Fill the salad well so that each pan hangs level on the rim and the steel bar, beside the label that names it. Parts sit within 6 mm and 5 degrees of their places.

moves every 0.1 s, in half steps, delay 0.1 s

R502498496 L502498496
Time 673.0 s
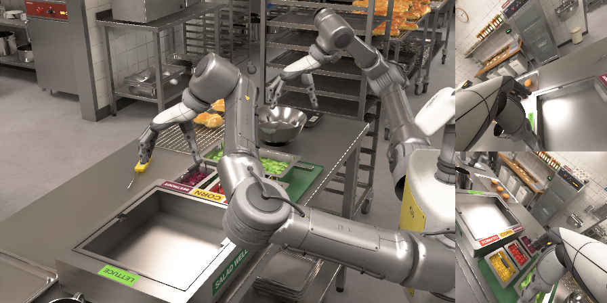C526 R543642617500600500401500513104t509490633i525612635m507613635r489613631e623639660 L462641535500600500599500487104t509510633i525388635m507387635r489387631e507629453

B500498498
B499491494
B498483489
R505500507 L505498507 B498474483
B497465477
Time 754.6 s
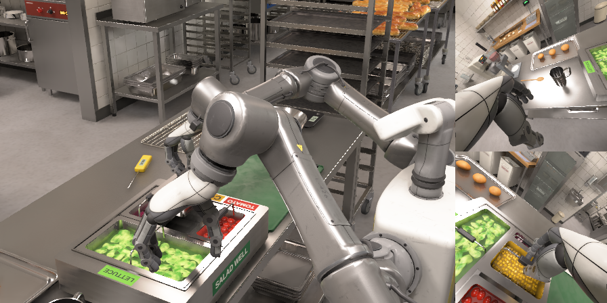C526 R465670569513599494412515545008t517540635i525565633m506564631r488576632e558621610 L477624420512599500599488501075t511494634i525404636m506403636r489403632e543623365

R504514500e496510502
R504504500
hold
R504496502
hold
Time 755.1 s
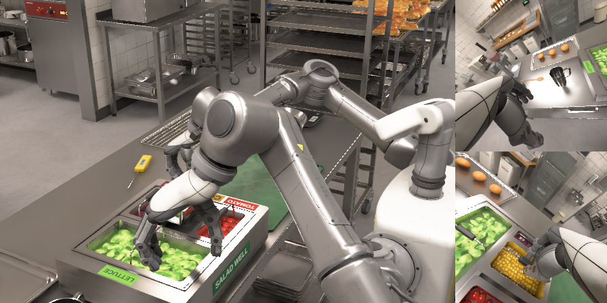C526 R465675569512599494412514545008t517540635i525565633m506564631r488576632e558623610 L477624420512599500599488501075t511494634i525404636m506403636r489403632e543623365

R504496500
hold
hold
hold
hold
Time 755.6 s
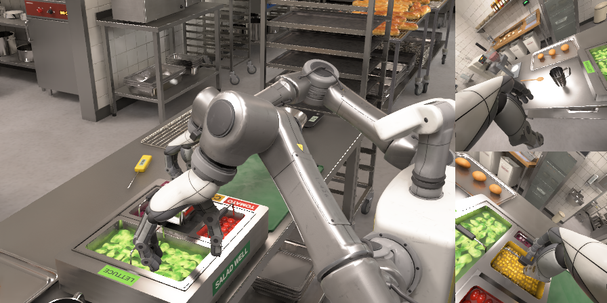C526 R465675569512599494412514545008t517540635i525565633m506564631r488576632e558623611 L477624420512599500599488501075t511494634i525404636m506403636r489403632e543623365

hold
R504494500
hold
hold
R504504500
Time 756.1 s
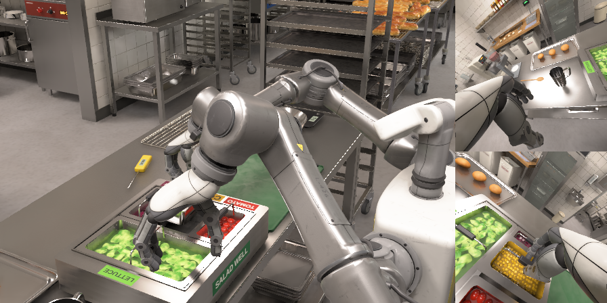C526 R465675569512599494412514545008t517540635i525565633m506564631r488576632e558623610 L477624420512599500599488501075t511494634i525404636m506403636r489403632e543623365

R504514500
R504528502
R506538503
R506544503
R504544500
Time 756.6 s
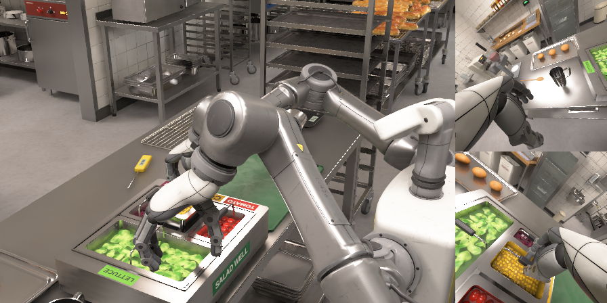C526 R465682570512599494412514545008t517540635i525565633m506564631r488576632e557626612 L477624420512599500599488501075t511494634i525404636m506403636r489403632e543623365

R502536500
R504526500
R504518500
R504514500e494506497
R504508500e496502498
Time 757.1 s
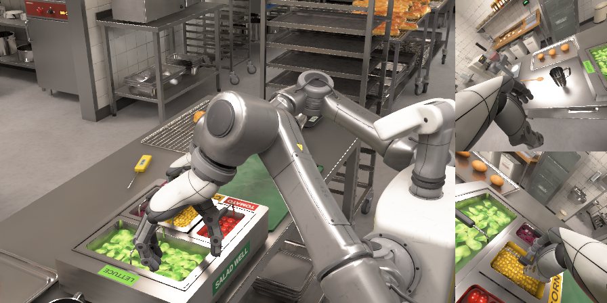C526 R465692570512599494412514545008t517540635i525565633m506564631r488576632e556632613 L477624420512599500599488501075t511494634i525404636m506403636r489403632e543623365

R504504502e496502498
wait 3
R504498500t502513496i499494498m500495497
Rt500501500i500500501m500499500
Rt500499500i500501500m500501500r500501500
hold
Rt500499499i500501499m500501499r500502500
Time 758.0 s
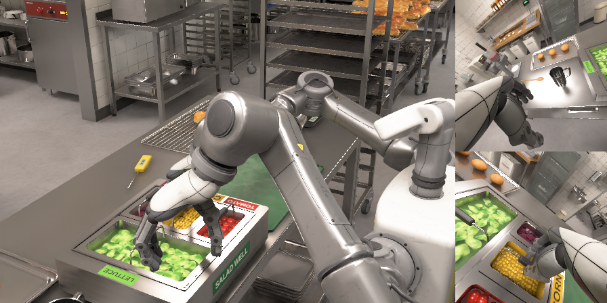C526 R465693570512599494412514545012t516538635i525567634m506566632r488577632e556632613 L477624420512599500599488501075t511494634i525404636m506403636r489403632e543623365

Rm500501500r500502500
Rt499495499i500505500m500505500r500505500
R502498500t498489500i500511502m500511503r500508500
Rt498485500i500515502m500515503r500510500
Rt498485500i500516502m500516503r500510500
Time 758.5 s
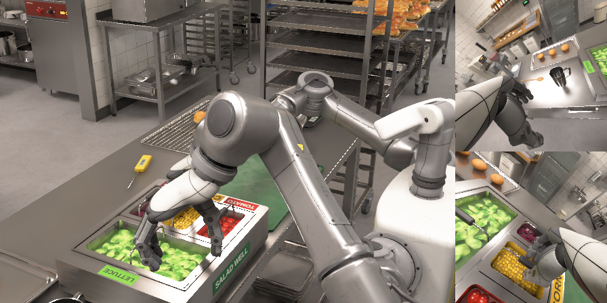C526 R465693570512599494412514545027t515531634i525575634m506574633r488584632e556632613 L477624420512599500599488501075t511494634i525404636m506403636r489403632e543623365

Rt498487500i500514501m500515502r500511500
Rt498488500i500513500m500514501r500511500
Rt498489500i500512500m500513501r500511500
Rt498489500i500511500m500511500r500510499
Ri499506500
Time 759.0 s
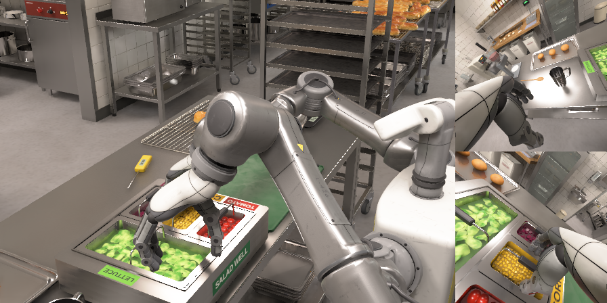C526 R465693570512599494412514545070t512511634i525597636m506597636r488601632e556632613 L477624420512599500599488501075t511494634i525404636m506403636r489403632e543623365

Rm500502500r500502500
Ri500499500m500499500r500499500
Ri500498500m500497500r500497500
R504490500i500497500
R504474500i500497500m500497500r500497500
R506450503i500497500m500497500r500497500
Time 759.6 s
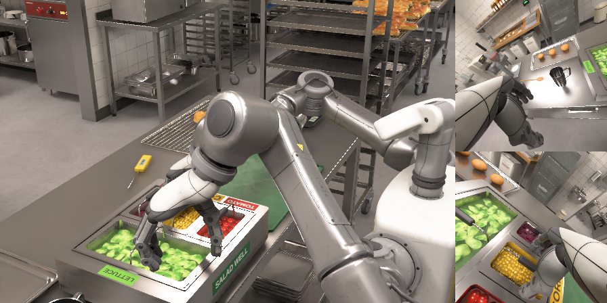C526 R465692570512599494412514545077t511505634i525599636m506599635r488603631e556632613 L477624420512599500599488501075t511494634i525404636m506403636r489403632e543623365

R510424503r500497500
R525412512r500497500
R550416525r500497500e545452516
R575434541
R592454551
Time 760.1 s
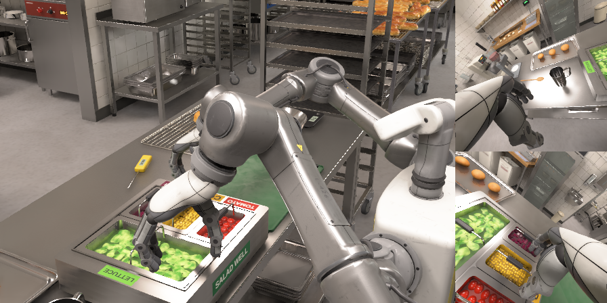C526 R472673573512599494412513545075t511505634i525596636m506596636r488598631e563623615 L477624420512599500599488501075t511494634i525404636m506403636r489403632e543623365

R599470555
R601478555
R600478553e595488543
R600478553e599488537
R600476553e602494531
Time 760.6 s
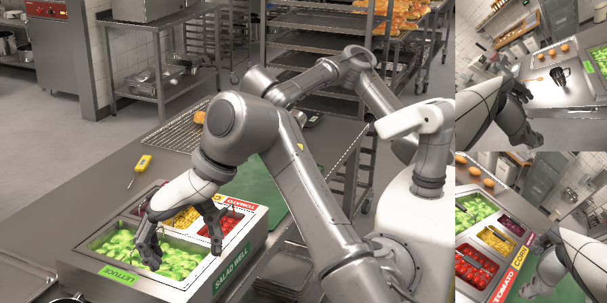C526 R497666587511599494412513545075t511505634i525596636m506596636r488597631e587618628 L477624420512599500599488501075t511494634i525404636m506403636r489403632e543623365

R601478555e604500528
R599478555e604500522
R594480551
R577484541
R556488529
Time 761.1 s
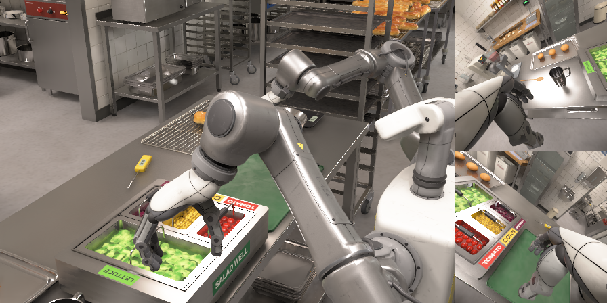C526 R522660600511599494412513545075t511505634i525596636m506596636r488597631e615617635 L478624420512599500599488501075t511494634i525404636m506403636r489403632e543623365

R533492517
R513496507
hold
hold
hold
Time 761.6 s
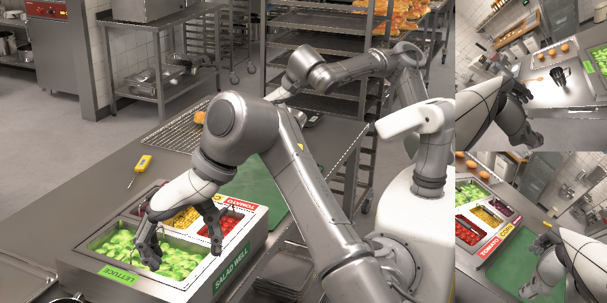C526 R527659604512599493412514545075t511505634i525596636m506596636r488597631e624618635 L477624420512599500599488501075t511494634i525404636m506403636r489403632e543623365

hold
hold
hold
hold
hold
hold
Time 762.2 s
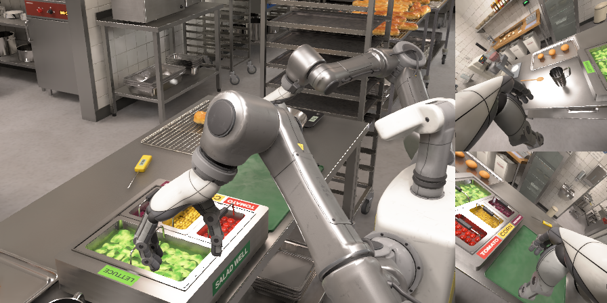C526 R527659603512599494412514545075t511505634i525596636m506596636r488597631e624618635 L477624420512599500599488501075t511494634i525404636m506403636r489403632e543623365

hold
hold
hold
hold
hold
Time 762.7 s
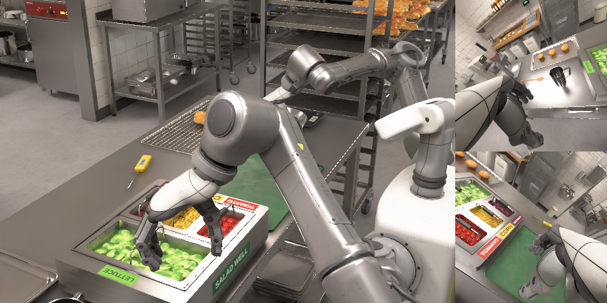C526 R527659603512599494412514545075t511505634i525596636m506596636r488597631e624618635 L477624420512599500599488501075t511494634i525404636m506403636r489403632e543623365

done
